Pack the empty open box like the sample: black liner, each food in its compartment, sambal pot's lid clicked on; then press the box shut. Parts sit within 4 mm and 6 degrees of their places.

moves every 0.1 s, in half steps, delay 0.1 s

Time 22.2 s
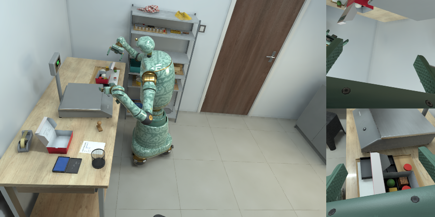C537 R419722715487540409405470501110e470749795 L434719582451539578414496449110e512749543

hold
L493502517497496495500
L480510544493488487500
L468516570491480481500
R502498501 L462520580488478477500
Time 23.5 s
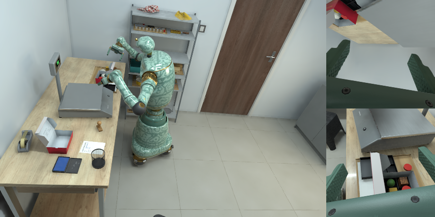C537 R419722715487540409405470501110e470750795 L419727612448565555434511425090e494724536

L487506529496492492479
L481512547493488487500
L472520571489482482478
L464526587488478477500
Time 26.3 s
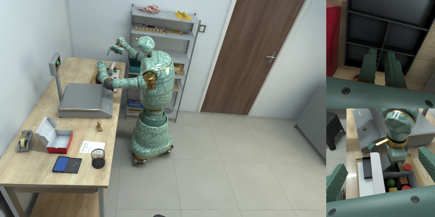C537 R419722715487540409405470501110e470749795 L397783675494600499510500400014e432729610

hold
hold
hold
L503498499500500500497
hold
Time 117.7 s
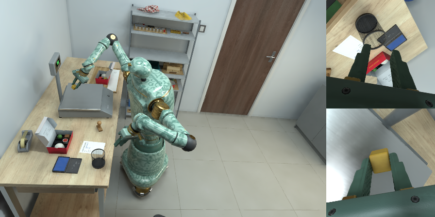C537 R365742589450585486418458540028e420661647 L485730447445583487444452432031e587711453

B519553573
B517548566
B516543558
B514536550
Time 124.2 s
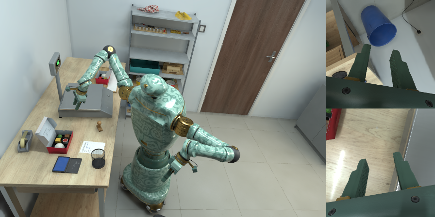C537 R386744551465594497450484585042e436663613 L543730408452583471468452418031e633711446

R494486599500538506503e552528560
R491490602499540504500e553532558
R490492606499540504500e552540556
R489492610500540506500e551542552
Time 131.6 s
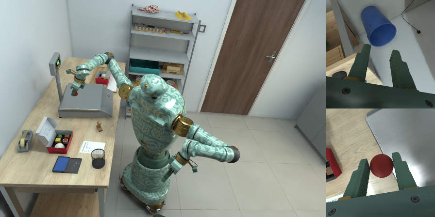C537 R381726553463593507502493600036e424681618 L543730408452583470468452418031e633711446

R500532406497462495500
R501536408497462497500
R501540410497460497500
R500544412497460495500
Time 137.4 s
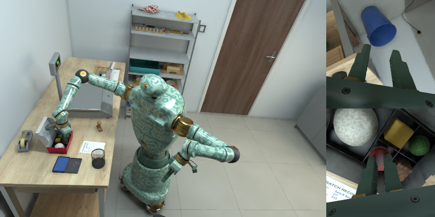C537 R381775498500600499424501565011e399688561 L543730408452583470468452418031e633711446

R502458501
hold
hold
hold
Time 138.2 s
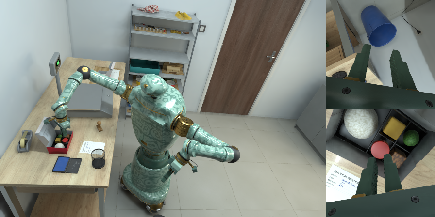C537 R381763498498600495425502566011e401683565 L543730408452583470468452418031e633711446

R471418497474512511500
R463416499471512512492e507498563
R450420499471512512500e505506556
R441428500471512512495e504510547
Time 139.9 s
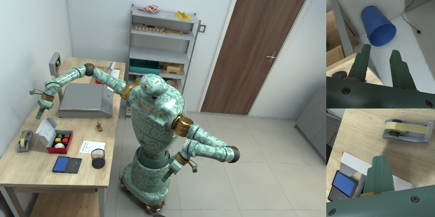C537 R346737497469579447439526575000e401691587 L543730408452583470468452418031e633711446

R487538473
R483548467
R486544471498500499500
R504532480
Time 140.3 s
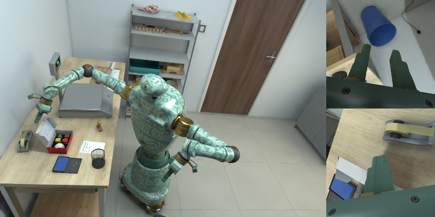C537 R343745492469579447439526575000e399692580 L543730408452583470468452418031e633711446

R523518493
R550506501
R571498508e509500538
R581502511e510502541
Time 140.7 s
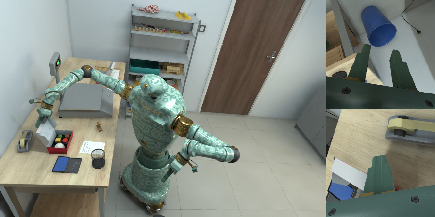C537 R350747490468578446439527574000e400692584 L543730408452583470468452418031e633711446

R579510510504502501500e508504530
R579518510507506504500e506502521
R581526511508510509500
R581530511508512513500
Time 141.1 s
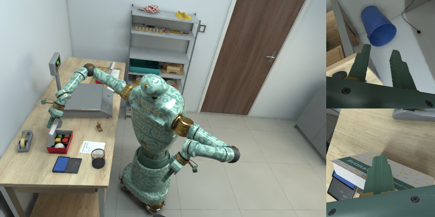C537 R366749492465579449441523577000e402692589 L543730408452583470468452418031e633711446

R577542509508512513500
R565558508508512513500
R553568506509512511500
R539568504508510509500
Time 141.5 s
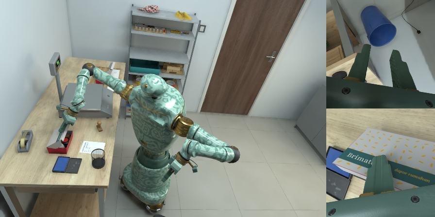C537 R381759493453577458446513583000e400689582 L543730408452583470468452418031e633711446

R527560502504506508500
R514544502
R506528502
R501512503
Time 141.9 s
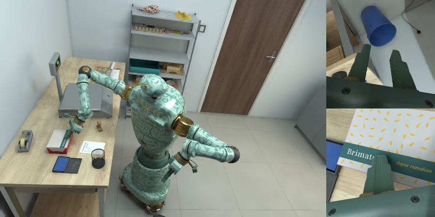C537 R386770494448576461449508585000e399691575 L543730408452583470468452418031e633711446

hold
hold
hold
R499504502
R499496502503502497500
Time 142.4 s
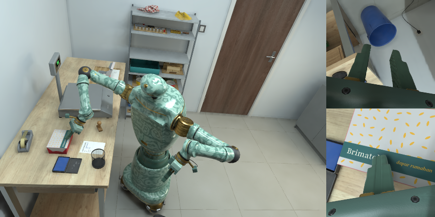C537 R386770494447575461449508585000e399691575 L543730408452583470468452418031e633711446

R499484502
R503466503501500498535
R515440513
R525422520500500500540
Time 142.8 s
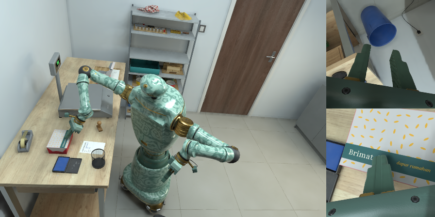C537 R386765494448577462449508586012e400688578 L543730408452583470468452418031e633711446

R530424524500500500532
R527438521
R515464513502500501500
hold
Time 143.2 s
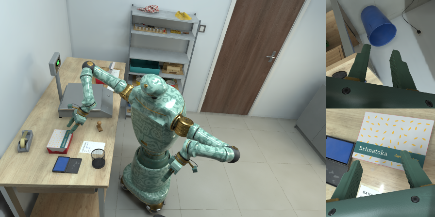C537 R392751498448576462449508586059e403684585 L543730408452583470468452418031e633711446

hold
R500500500
hold
hold
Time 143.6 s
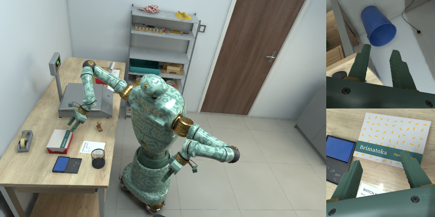C537 R392750499448577462449508586059e403684585 L543730408452583470468452418031e633711446

hold
hold
hold
hold
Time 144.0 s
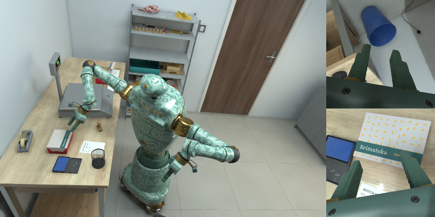C537 R392750499448577462449508586059e403684585 L543730408452583470468452418031e633711446

hold
hold
hold
hold
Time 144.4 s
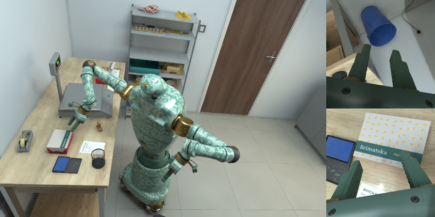C537 R392750499448577462449508586059e403684585 L543730408452583470468452418031e633711446

done
